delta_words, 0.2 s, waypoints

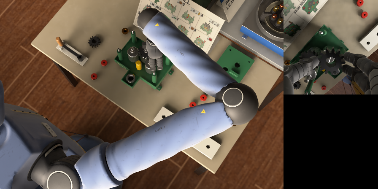R -15 1487 595, 0 100 0, 8 0 -100, 52, tips 0 -37 176, 15 37 178, -15 37 178. Base. Camera 2509, -5 96 28, 100 5 0

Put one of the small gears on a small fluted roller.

R left 32 up 7 away 23 cw 7 tipleft 1 close 15t500520494i500484496m500483496 B500500500
